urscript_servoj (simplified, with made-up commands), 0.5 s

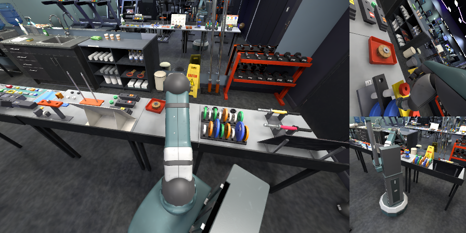R joints 51 45 85 11 -20, 490 -526 980, -12 -17 -98, 81 -58 0, 28, tips 15 17 124, 15 76 126, 6 44 74. Torso joints 688. Base. Head -52 46. Camera -10 109 1641, 43 -55 -72, -79 -62 0
servoj([0.8896, 0.7841, 1.4839, 0.1958, -0.3414])
rq_move(180)
set_thumb([0.015, 0.017, 0.124])
set_index([0.015, 0.076, 0.126])
set_middle([0.006, 0.044, 0.074])
set_torso([0.688])
set_base([0.000, 0.000, 0.0000])
set_head([-0.9073, 0.8043])

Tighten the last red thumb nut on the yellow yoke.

servoj([0.8780, 0.7714, 1.5236, 0.1297, -0.5169])
set_index([0.015, 0.077, 0.125])
set_base([0.000, 0.000, -0.0004])
